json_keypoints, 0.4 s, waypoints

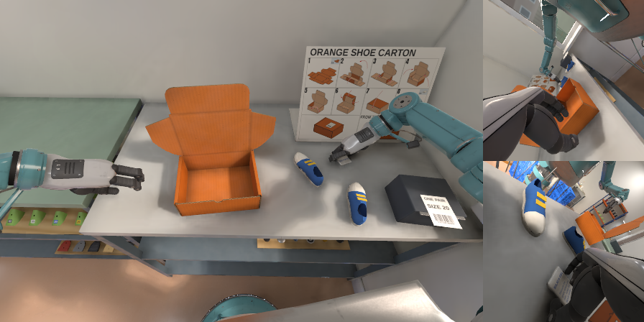R 514 -418 801, 21 4 -98, -18 98 0, 34, tips 15 12 111, 16 79 111, 6 43 74. L 414 200 951, 28 -17 -95, -1 98 -18, 37, tips 15 -21 124, 21 -72 125, 5 -73 125. Base. Head -10 52. Camera 152 -13 1330, 61 -11 -79, -17 -99 0
{"right": {"points": [488.4, -422.7, 918.4, 518.3, -444.9, 801.2, 508.9, -391.8, 801.1], "thumb": [14.9, 12.5, 110.6], "index": [15.6, 79.5, 111.0], "middle": [6.0, 43.3, 74.1]}, "left": {"points": [381.0, 220.3, 1064.1, 414.0, 227.7, 945.5, 414.7, 171.9, 955.8], "thumb": [15.2, -20.7, 124.2], "index": [20.9, -72.3, 125.3], "middle": [4.5, -72.7, 125.2]}, "base": [0.0, 0.0, 0.000], "head": [-0.173, 0.908]}

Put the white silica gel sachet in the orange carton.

{"right": {"points": [488.4, -422.6, 915.2, 517.6, -441.7, 797.9, 509.3, -395.1, 797.8], "thumb": [15.9, 17.4, 106.7], "index": [16.2, 75.9, 108.2], "middle": [6.0, 43.4, 74.0]}, "left": {"points": [381.2, 220.2, 1064.1, 414.2, 227.5, 945.5, 414.9, 171.9, 955.8], "thumb": [14.5, -21.0, 124.0], "index": [20.8, -72.1, 125.0], "middle": [4.6, -73.3, 125.1]}, "base": [-0.1, 0.1, 0.000], "head": [-0.171, 0.908]}
